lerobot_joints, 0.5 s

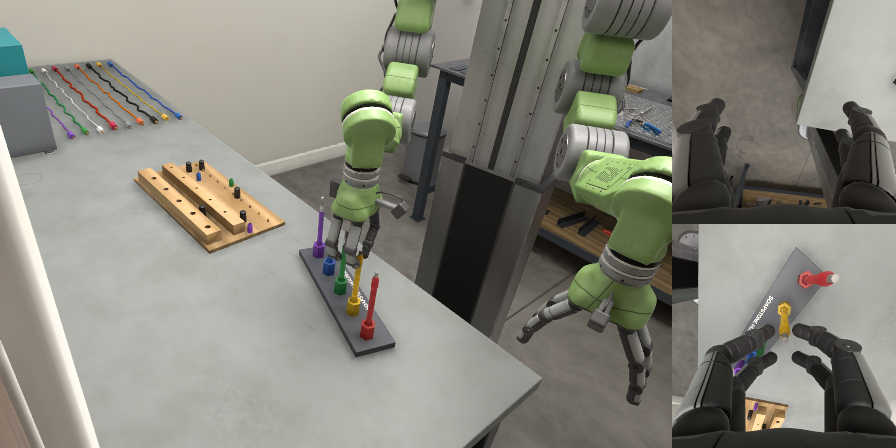R joints -25 1 36 78 114 155 129, 467 -18 149, 0 0 -100, 98 18 0, 18, tips 18 -17 146, 18 17 146, -18 17 146, -18 -16 146. L joints 26 -16 70 56 123 144 -173, 452 377 178, 0 0 -100, 0 -100 0, 126, tips 18 74 147, 18 -74 147, -18 -74 147, -18 74 147. Torso joints 847. Base. Camera 1054 394 670, -67 -51 -54, -65 76 8
{"right_j1.pos": -25.0, "right_j2.pos": 0.9, "right_j3.pos": 36.3, "right_j4.pos": 78.2, "right_j5.pos": 114.2, "right_j6.pos": 154.6, "right_j7.pos": 129.0, "right_grip.pos": 15, "right_thumb_x.pos": 18.4, "right_thumb_y.pos": -17.2, "right_thumb_z.pos": 146.3, "right_index_x.pos": 18.4, "right_index_y.pos": 17.3, "right_index_z.pos": 146.4, "right_middle_x.pos": -18.4, "right_middle_y.pos": 16.8, "right_middle_z.pos": 146.0, "right_ring_x.pos": -18.4, "right_ring_y.pos": -16.4, "right_ring_z.pos": 146.0, "left_j1.pos": 25.7, "left_j2.pos": -15.7, "left_j3.pos": 70.5, "left_j4.pos": 56.3, "left_j5.pos": 122.6, "left_j6.pos": 144.4, "left_j7.pos": -173.0, "left_grip.pos": 100, "left_thumb_x.pos": 18.4, "left_thumb_y.pos": 74.0, "left_thumb_z.pos": 146.6, "left_index_x.pos": 18.4, "left_index_y.pos": -74.1, "left_index_z.pos": 146.5, "left_middle_x.pos": -18.4, "left_middle_y.pos": -74.1, "left_middle_z.pos": 146.5, "left_ring_x.pos": -18.4, "left_ring_y.pos": 74.1, "left_ring_z.pos": 146.5, "t1.pos": 847.3, "forward.pos": 0.0, "left.pos": 0.0, "turn_left.pos": 0.0}

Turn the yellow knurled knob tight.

{"right_j1.pos": -25.7, "right_j2.pos": 0.5, "right_j3.pos": 44.3, "right_j4.pos": 67.1, "right_j5.pos": 120.9, "right_j6.pos": 146.4, "right_j7.pos": 75.2, "right_grip.pos": 15, "right_thumb_x.pos": 18.3, "right_thumb_y.pos": -16.8, "right_thumb_z.pos": 146.3, "right_index_x.pos": 18.4, "right_index_y.pos": 16.9, "right_index_z.pos": 146.3, "right_middle_x.pos": -18.4, "right_middle_y.pos": 17.6, "right_middle_z.pos": 146.3, "right_ring_x.pos": -18.4, "right_ring_y.pos": -16.8, "right_ring_z.pos": 146.0, "left_j1.pos": 25.7, "left_j2.pos": -15.7, "left_j3.pos": 70.5, "left_j4.pos": 56.3, "left_j5.pos": 122.6, "left_j6.pos": 144.4, "left_j7.pos": -173.1, "left_grip.pos": 100, "left_thumb_x.pos": 18.4, "left_thumb_y.pos": 74.0, "left_thumb_z.pos": 146.6, "left_index_x.pos": 18.4, "left_index_y.pos": -74.1, "left_index_z.pos": 146.5, "left_middle_x.pos": -18.4, "left_middle_y.pos": -74.1, "left_middle_z.pos": 146.5, "left_ring_x.pos": -18.4, "left_ring_y.pos": 74.1, "left_ring_z.pos": 146.5, "t1.pos": 847.3, "forward.pos": -0.2, "left.pos": -0.1, "turn_left.pos": 0.0}
